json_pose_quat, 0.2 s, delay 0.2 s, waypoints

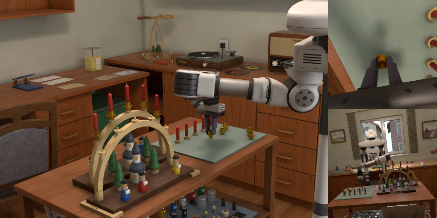R 645 -189 68, 0 1 -100, 98 -18 0, 20. Base. Camera -143 1484 706, 50 -82 -28, -86 -51 -3
{"arm": {"position": [0.645, -0.189, 0.068], "rotation": [0.003, -0.767, -0.642, -0.002], "gripper": 0.020}, "base": [0.000, 0.000, 0.000]}

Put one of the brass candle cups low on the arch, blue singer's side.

{"arm": {"position": [0.652, -0.132, 0.150], "rotation": [0.001, -0.769, -0.640, -0.002], "gripper": 0.000}, "base": [-0.001, 0.000, 0.000]}
